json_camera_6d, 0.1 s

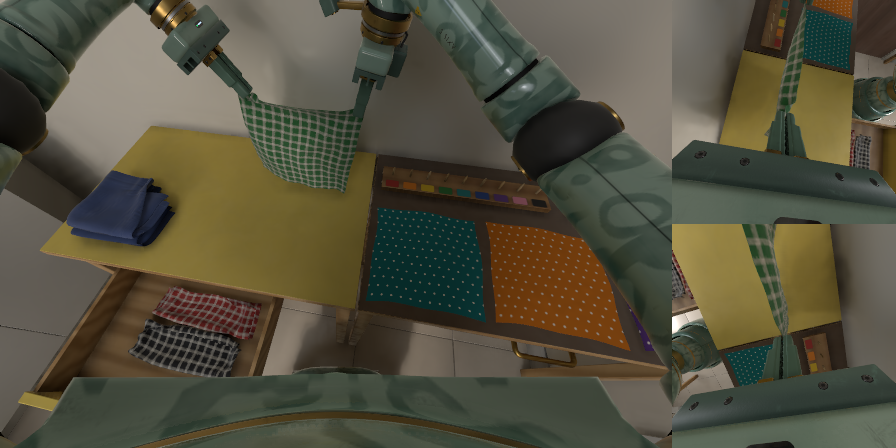R 44 -215 467, -17 50 85, 21 -83 52, 2. L -179 -261 483, 57 53 63, -20 83 -52, 2. Base. Head 0 58. Camera 1306, 0 -53 -85
{"right": {"position": [0.044, -0.215, 0.467], "rotation": [-0.962, -0.269, -0.041, 0.209, -0.826, 0.524], "gripper": 0.002}, "left": {"position": [-0.179, -0.261, 0.483], "rotation": [0.795, -0.167, -0.583, -0.204, 0.832, -0.515], "gripper": 0.002}, "base": [0.000, 0.000, 0.000], "head": [-0.001, 1.011]}

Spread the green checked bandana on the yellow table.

{"right": {"position": [0.047, -0.217, 0.479], "rotation": [-0.962, -0.269, -0.041, 0.210, -0.830, 0.517], "gripper": 0.000}, "left": {"position": [-0.177, -0.262, 0.496], "rotation": [0.798, -0.164, -0.581, -0.201, 0.835, -0.513], "gripper": 0.000}, "base": [0.000, 0.000, 0.000], "head": [-0.001, 1.011]}
